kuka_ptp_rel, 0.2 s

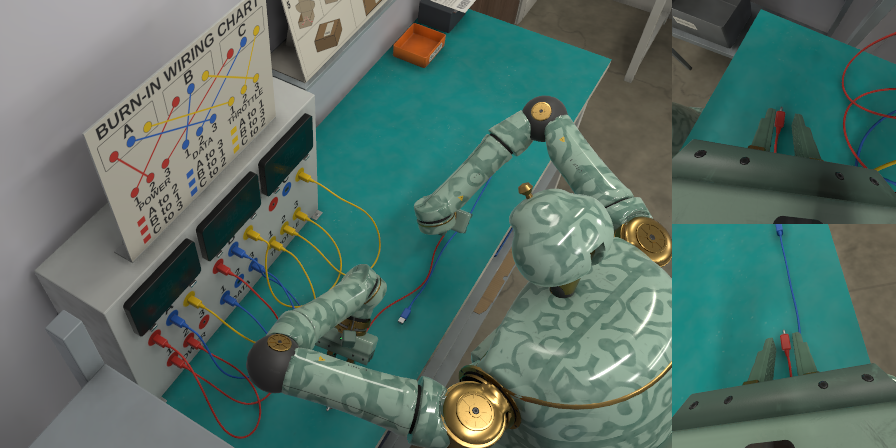R joints 123 21 -126 111 -141 118 -61, 517 -228 52, 20 -64 -74, -95 -31 0, 25. L joints 116 35 -118 120 -135 137 -36, 394 272 53, -26 62 -74, 92 38 0, 25. Torso joints 177. Base. Camera -68 706 1369, 45 -43 -78, -69 -72 0

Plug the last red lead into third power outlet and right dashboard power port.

R: PTP_REL {A1 -0.40, A2 -0.01, A3 -0.11, A4 -0.31, A5 -0.14, A6 -0.08, A7 0.24}
L: PTP_REL {A1 -0.75, A2 0.14, A3 0.23, A4 -0.26, A5 -0.58, A6 0.21, A7 0.04}
